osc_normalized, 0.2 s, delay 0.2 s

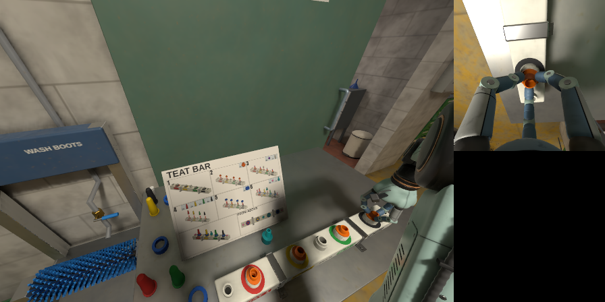R 179 -418 95, 0 -1 -100, 82 -57 0, 22, tips 0 -18 146, 17 10 146, -16 9 146. Base. Camera 71 179 574, 77 -29 -56, -36 -93 0

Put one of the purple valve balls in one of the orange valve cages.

[0.119, 0.063, 0.153, 0.000, 0.000, 0.042, 0.52, 0.000, 0.000, 0.000, -0.007, -0.002, -0.001, 0.000, 0.000, 0.000, 0.000, 0.000, 0.000]
